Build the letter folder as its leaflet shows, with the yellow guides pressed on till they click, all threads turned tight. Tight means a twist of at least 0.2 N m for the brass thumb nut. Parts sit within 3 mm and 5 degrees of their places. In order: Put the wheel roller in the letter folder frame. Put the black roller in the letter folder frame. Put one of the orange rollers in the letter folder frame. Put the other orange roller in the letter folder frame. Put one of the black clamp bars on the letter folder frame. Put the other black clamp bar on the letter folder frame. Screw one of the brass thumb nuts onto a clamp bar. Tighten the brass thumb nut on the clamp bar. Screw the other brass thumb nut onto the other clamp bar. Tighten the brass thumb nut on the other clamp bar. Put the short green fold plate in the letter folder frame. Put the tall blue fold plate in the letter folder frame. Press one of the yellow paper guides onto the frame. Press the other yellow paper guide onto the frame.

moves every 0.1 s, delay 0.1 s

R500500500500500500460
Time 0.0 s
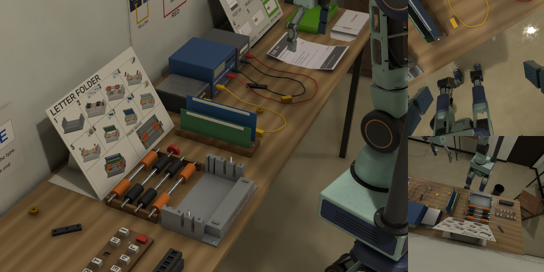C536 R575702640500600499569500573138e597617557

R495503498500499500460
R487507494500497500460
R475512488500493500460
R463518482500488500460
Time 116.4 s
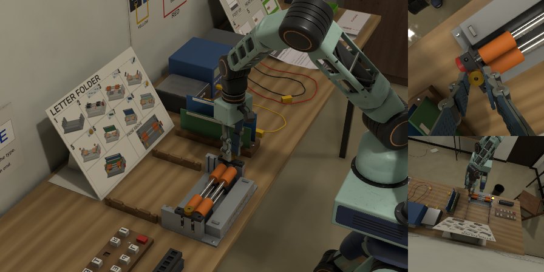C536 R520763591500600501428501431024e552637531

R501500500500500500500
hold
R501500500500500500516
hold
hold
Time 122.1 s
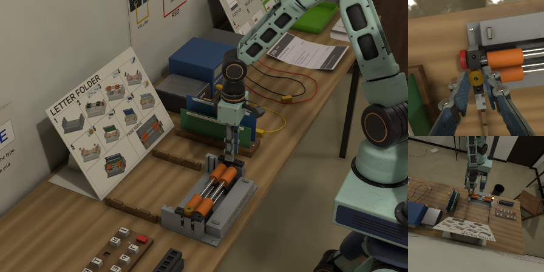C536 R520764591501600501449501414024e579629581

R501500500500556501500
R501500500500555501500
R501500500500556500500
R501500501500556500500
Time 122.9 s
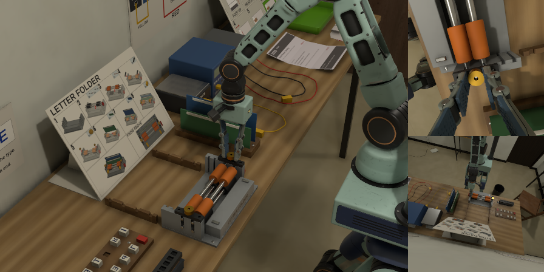C536 R520764591501600500421500562024e573627569

R502500500500555501500
R502500500500556501500
R502500500501555500500
R502500500500556499500
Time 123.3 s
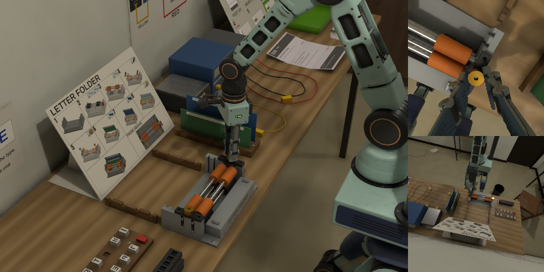C536 R520764591500600501495499600024e570627563

R502500500500555500500
R502500500500555500500
R502500499500556500500
R502500499500556500500
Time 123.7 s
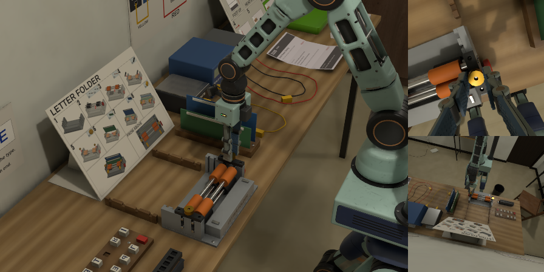C536 R520764591500600501563499577024e568627559

R502500499500555500500
R501500499500555500500
R501500499500555501500
R501500499500556501500
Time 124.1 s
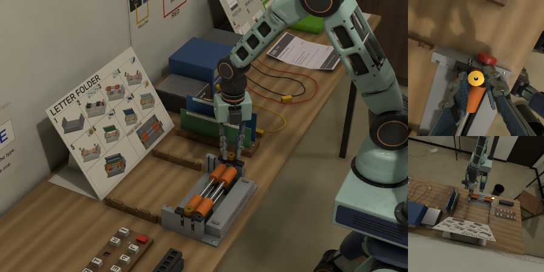C536 R520764591501600501600499493024e564628551

R501500499500556501500
R501501499500556501500
R501501499500556501500
R501501499500556500500
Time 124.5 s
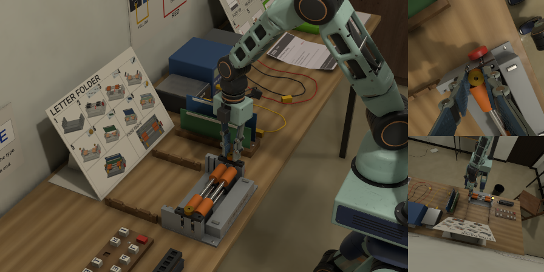C536 R520764591500600500561500420024e560630545

R501501499500556500500
R501501499501555500500e488510478
R501501499500556500500
R501501500500556500500
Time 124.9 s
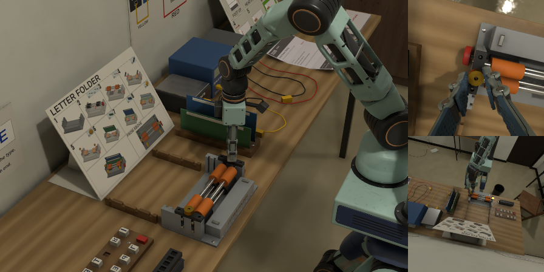C536 R520764591500600501480501402024e556633537

R501501500500552500500
R501501500500531500500
R501501500500511499500
hold
